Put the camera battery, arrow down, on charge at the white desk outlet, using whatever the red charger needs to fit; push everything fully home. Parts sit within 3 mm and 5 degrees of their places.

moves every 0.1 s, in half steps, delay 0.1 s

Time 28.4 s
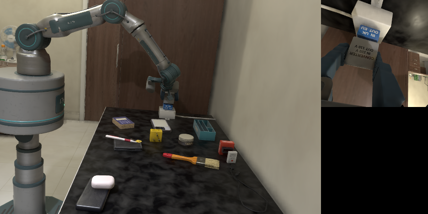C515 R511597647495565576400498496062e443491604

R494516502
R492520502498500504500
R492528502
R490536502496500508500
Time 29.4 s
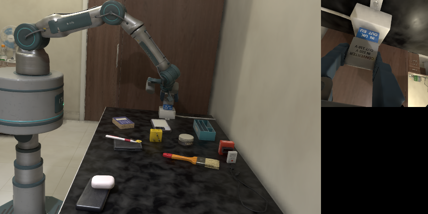C515 R511598647495566575400498496062e444493605

R494510504502500502500
R496500502
R498494502502502500500
hold
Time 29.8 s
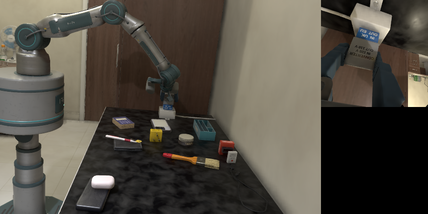C515 R511598647495566575400498496062e444492605

R498492502
hold
hold
R496496500500500500500
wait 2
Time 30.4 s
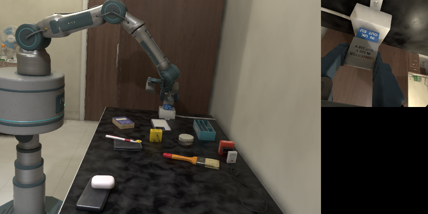C515 R511598647495566575400498496062e444491605

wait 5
R498496500500500500514
R498496502502500500500
R498494502
hold
hold
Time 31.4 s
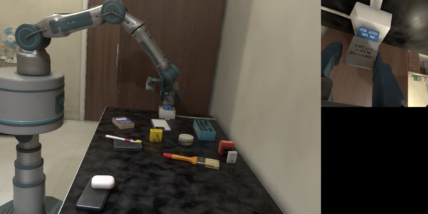C515 R511598647495565576400498496076e444491604

hold
R498494498
R496482490
R494468480
R493454472
R493442468
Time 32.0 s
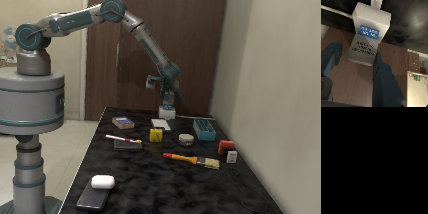C515 R511595645496565576400498496076e443489603

R495430466
R497426466
R497432468
R496444476
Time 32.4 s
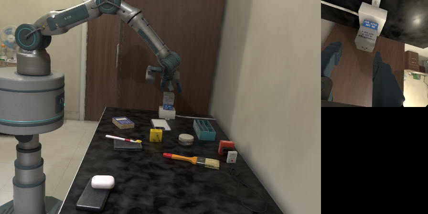C515 R510581637496565576400498496076e438480600

R498466488
hold
hold
hold
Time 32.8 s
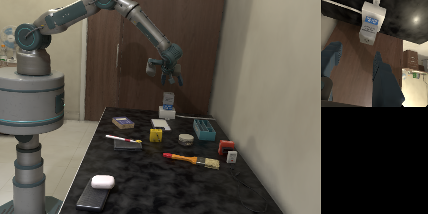C515 R510574634495565576400498496076e436477598

hold
B500496500
B501489500
B502480500
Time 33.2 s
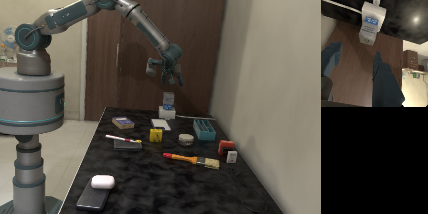C515 R510574634495565576400498496076e436477598

R498498496 B502473500
B502466500
B503459500
B504453500
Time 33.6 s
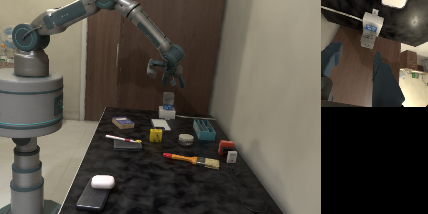C515 R512574623495565576400498496076e437477587

B504448500
B504443500
B504438500
B505434500
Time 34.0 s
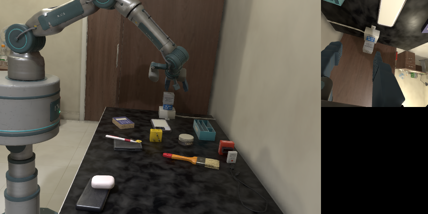C515 R514574601495565576400498496076e440477565

B505431500
B505429500
B505428501
B506428501
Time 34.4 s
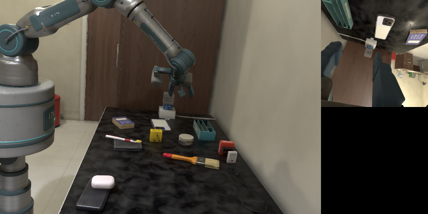C515 R518574571495565576400498496076e444477536

B506428500
B505429500
B505432500
B505435500
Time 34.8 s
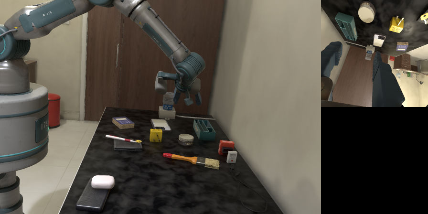C515 R522574541495565576400498496076e448477505

B504438500
B504442500
B504447500
B504453500
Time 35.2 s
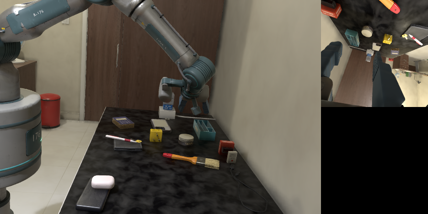C515 R525574514495565576400498496076e451477478

B503459500
B502466500
B502473500
B501481500
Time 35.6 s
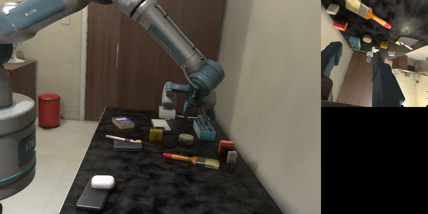C515 R528574496495565576400498496076e453477460

B501489500
B501494500
B506491500
B514481500
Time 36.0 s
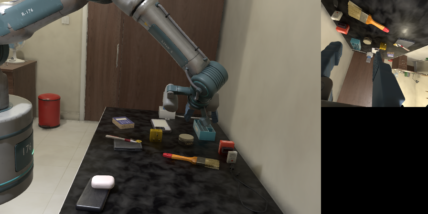C515 R529574490495565576400498496076e454477455

B522468500
B528459500
R498496494502500500500 B532455500
B531455500
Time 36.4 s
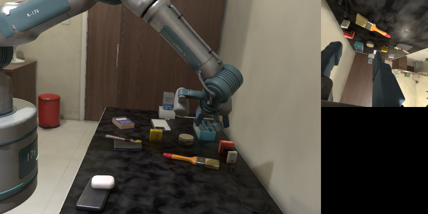C515 R538574479495565576400498496076e464477443

R496496502 B527461500
B520471500
B511484499
hold
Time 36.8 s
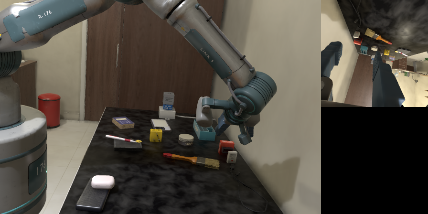C515 R550574462495564576400498496076e476477427

hold
hold
hold
hold
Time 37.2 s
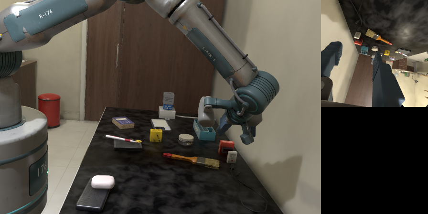C515 R551573462495565576400498496076e476477425

hold
hold
R500502522498500500496
R503506546
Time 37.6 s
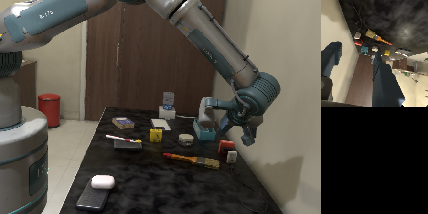C515 R551574461495565576400498496076e477477425

R507510568496502500500
R509512582494502498500
R511514596492502498500
R511518606492502498500
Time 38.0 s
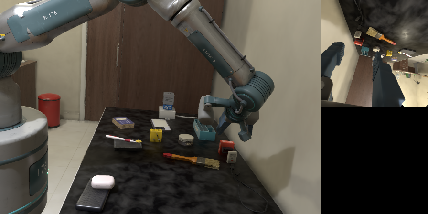C515 R553576474496567574400498497072e478477433

R513518610494504498500
R513520610494504498500
R511522608492504498500
R514526606492502498500
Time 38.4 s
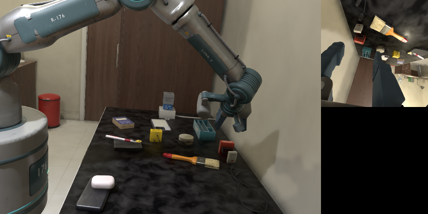C515 R556581497498571570400498498072e479480446

R514532604494502498500
R514540598494504498500
R514550580494504498500
R514556558496502498500
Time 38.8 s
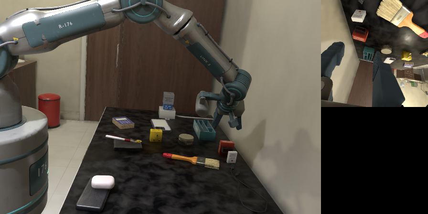C515 R560588520499575566400499500072e481488460

R512556532498502498500
R508548512
R504526502
R500506498
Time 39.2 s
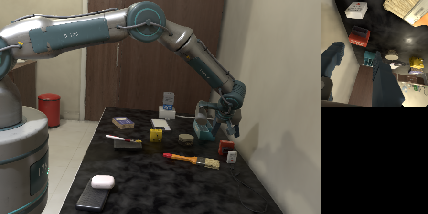C515 R563601529501577564400500501072e484500466

hold
hold
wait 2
R498496496
R498496494
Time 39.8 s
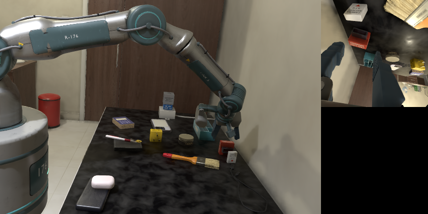C515 R563602529501577564400500501072e484501466

hold
hold
hold
R514514500500498500500
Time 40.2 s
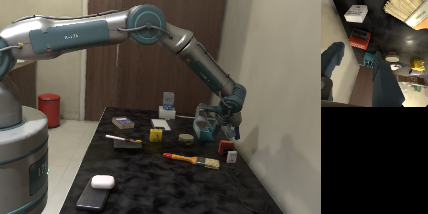C515 R563602528501577564400500501072e484501466

R530534504500496500500
R528556508500494500500
R516560512
R504552512
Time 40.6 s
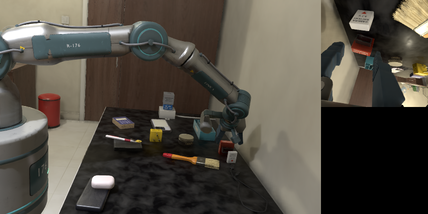C515 R568609529499577564400500499072e487514466

R500536508
R498518504
hold
hold
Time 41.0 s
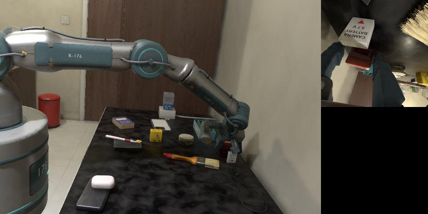C515 R569618532499577564400500498072e488524468

R496496496500500500500
R496496496500498500500
R498496496500492500500
R498496496500486500500
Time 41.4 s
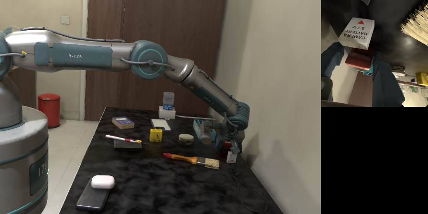C515 R569618531498577564400500497072e488525468

R496498494500488500500
hold
R494496497
hold
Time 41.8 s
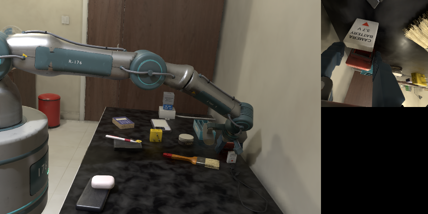C515 R569618531494577564400500490072e488532467

hold
hold
R494496497
R492496497
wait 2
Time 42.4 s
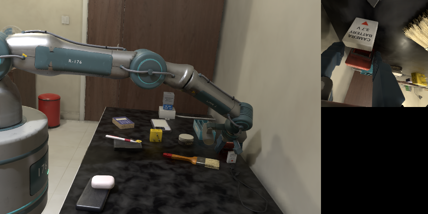C515 R569618531494577564400500490072e488531467

hold
R500496498500500500460
R502494498500500500460
R500496498500500500460
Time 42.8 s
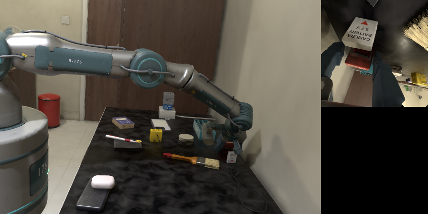C515 R569618531494577564400500490072e488532467

R498494498500500498460
R496496498500500498490
R494496497502500500490
R494496497502500500490
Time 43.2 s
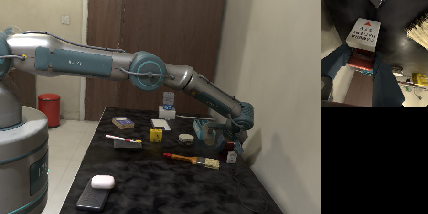C515 R570618531494577563400500490057e488533467

hold
hold
hold
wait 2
R492482497499508508500
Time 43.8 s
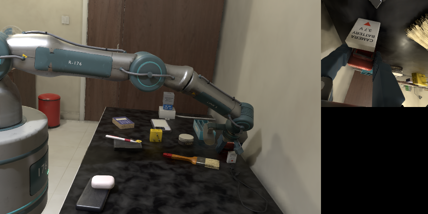C515 R570618531494577564400500490057e488533467

R486466497498516516500
R480448497499522522500
R476440496498526528500
R473434494497532534500
